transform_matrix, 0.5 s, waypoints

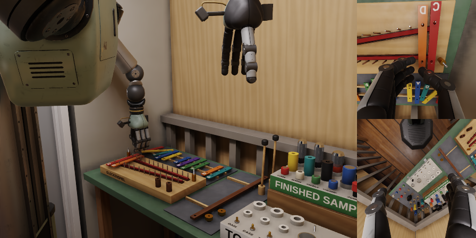R 410 -33 466, 0 0 -100, 0 100 0, 126, tips 0 -75 145, 23 74 147, 0 74 147, -23 74 147. L 123 615 95, 0 -1 -100, -62 78 -1, 7, tips 0 13 145, 23 -11 147, 0 -12 147, -23 -11 147. Base. Camera 251 -706 531, 3 97 -24, 100 -4 -3
right matrix: -1.000 0.001 -0.002 0.410 0.001 1.000 0.000 -0.033 0.002 0.000 -1.000 0.466; gripper: 0.126; thumb: 0.000 -0.075 0.145; index: 0.023 0.074 0.147; middle: 0.000 0.074 0.147; ring: -0.023 0.074 0.147
left matrix: -0.782 -0.624 -0.004 0.123 -0.624 0.781 -0.012 0.615 0.010 -0.007 -1.000 0.095; gripper: 0.007; thumb: 0.000 0.013 0.145; index: 0.023 -0.011 0.147; middle: 0.000 -0.012 0.147; ring: -0.023 -0.011 0.147
base: 0.000 0.000 0.000

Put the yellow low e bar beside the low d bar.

left matrix: -0.968 -0.239 -0.076 0.203 -0.238 0.971 -0.015 0.786 0.077 0.004 -0.997 0.067; gripper: 0.012; thumb: 0.000 0.015 0.145; index: 0.023 -0.013 0.147; middle: 0.000 -0.014 0.147; ring: -0.023 -0.015 0.147
